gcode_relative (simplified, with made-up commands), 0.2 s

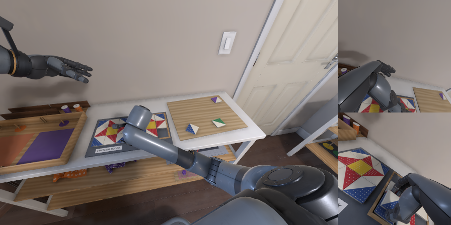R 549 -49 37, 0 8 -100, 97 -23 -1, 46, tips 17 14 124, 26 76 125, 6 76 124, -14 43 58. L 608 78 338, -7 -81 -58, -99 -3 17, 96, tips 17 13 122, 29 -106 124, 6 -107 125, -18 -107 121. Camera 127 -32 530, 68 -29 -68, -39 -92 0

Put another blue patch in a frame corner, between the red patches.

T1 G91 G1 X-0.4 Y-1.6 Z2.2 A0.0 B0.0 C0.0 S30.9
T2 G91 G1 X0.0 Y-0.1 Z0.0
